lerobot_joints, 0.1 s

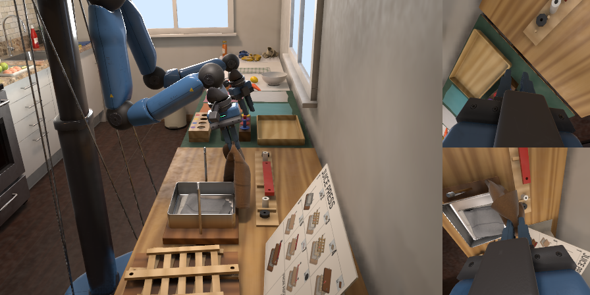R joints 20 -6 126 3 -105 -98, 415 -326 236, 27 -4 -96, 94 -18 28, 12. L joints -1 10 96 3 -85 -69, 568 193 171, 34 -6 -94, -89 -35 -30, 23. Torso joints 842. Base. Camera 232 -1426 709, 12 91 -40, 99 -14 -3
{"right_j1.pos": 20.3, "right_j2.pos": -5.9, "right_j3.pos": 126.4, "right_j4.pos": 3.3, "right_j5.pos": -104.8, "right_j6.pos": -98.2, "right_grip.pos": 13, "left_j1.pos": -1.3, "left_j2.pos": 9.5, "left_j3.pos": 95.5, "left_j4.pos": 2.8, "left_j5.pos": -85.2, "left_j6.pos": -68.5, "left_grip.pos": 25, "t1.pos": 842.2, "forward.pos": 0.0, "left.pos": 0.0, "turn_left.pos": 0.0}

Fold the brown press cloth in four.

{"right_j1.pos": 24.6, "right_j2.pos": -6.6, "right_j3.pos": 125.7, "right_j4.pos": 4.0, "right_j5.pos": -104.5, "right_j6.pos": -103.3, "right_grip.pos": 7, "left_j1.pos": -1.4, "left_j2.pos": 9.5, "left_j3.pos": 95.5, "left_j4.pos": 2.8, "left_j5.pos": -85.2, "left_j6.pos": -68.5, "left_grip.pos": 25, "t1.pos": 842.2, "forward.pos": -0.1, "left.pos": 0.1, "turn_left.pos": 0.0}
